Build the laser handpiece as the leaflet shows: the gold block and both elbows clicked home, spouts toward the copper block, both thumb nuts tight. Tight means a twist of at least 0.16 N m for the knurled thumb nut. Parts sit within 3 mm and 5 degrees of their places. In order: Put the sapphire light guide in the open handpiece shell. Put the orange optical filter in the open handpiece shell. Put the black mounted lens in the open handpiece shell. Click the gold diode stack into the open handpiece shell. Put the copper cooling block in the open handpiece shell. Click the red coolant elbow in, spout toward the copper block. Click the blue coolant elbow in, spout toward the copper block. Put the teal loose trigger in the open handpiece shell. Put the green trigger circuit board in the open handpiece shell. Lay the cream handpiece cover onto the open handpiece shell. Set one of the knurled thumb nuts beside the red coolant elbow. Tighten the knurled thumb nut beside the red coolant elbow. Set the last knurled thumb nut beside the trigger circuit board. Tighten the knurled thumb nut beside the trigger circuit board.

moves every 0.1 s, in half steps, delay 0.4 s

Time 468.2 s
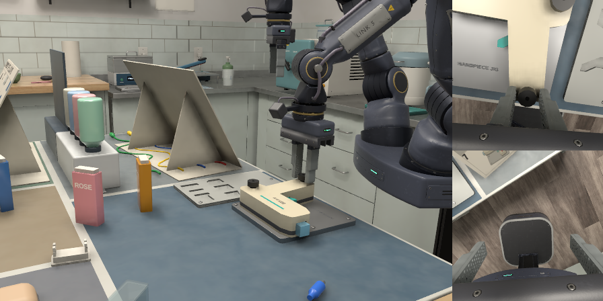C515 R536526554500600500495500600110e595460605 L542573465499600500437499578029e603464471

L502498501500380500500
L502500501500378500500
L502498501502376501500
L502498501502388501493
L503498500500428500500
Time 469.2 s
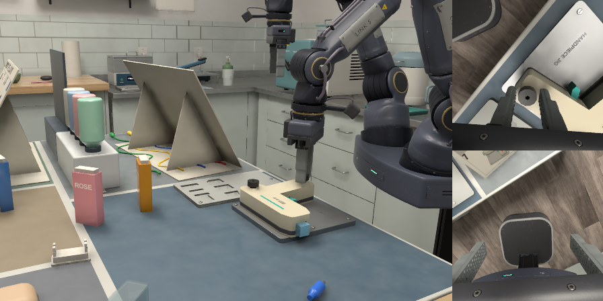C515 R536526554500600500495500600110e595461605 L542573465499600500460500408029e599462483

L502500501500500500493
L503500500500508500504
L503500500498548499500
L503500500498592499500
L502500501500616500500
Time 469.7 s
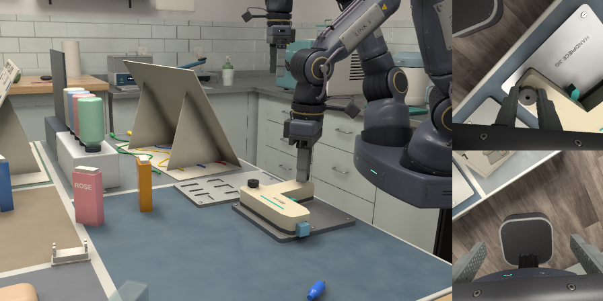C515 R536526554500600500495500600110e595460605 L542573465499600500462500407023e599462484

L502500501499622502500
L503500500499624502500
L503500500499622502500
L500500500500622500500
L500500500500622500500
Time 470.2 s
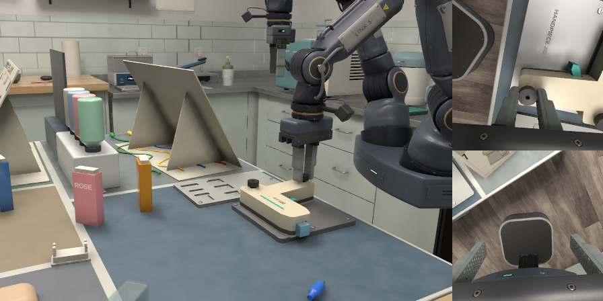C515 R536526554500600500495500600110e595461605 L542573465500600500414500449022e600463480

L500500500499622502500
L500500500499622502500
L500500500499622502500
L500500500500622500500
L500500500499622502500
